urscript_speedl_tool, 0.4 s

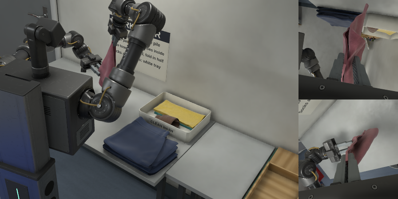R -137 706 1616, -21 93 31, 52 37 -77, 3. L -213 897 1653, 62 26 -74, 77 0 64, 20. Base. Camera 1847, 3 54 84, 100 -5 0

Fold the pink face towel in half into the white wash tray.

speedl(in_tool([0.000, 0.000, 0.000, 0.00, 0.00, 0.00]), a=5) # right
rq_move(254) # right
speedl(in_tool([0.000, 0.000, 0.000, 0.00, 0.00, 0.00]), a=5) # left
rq_move(208) # left
set_base([0.000, 0.000, 0.000])
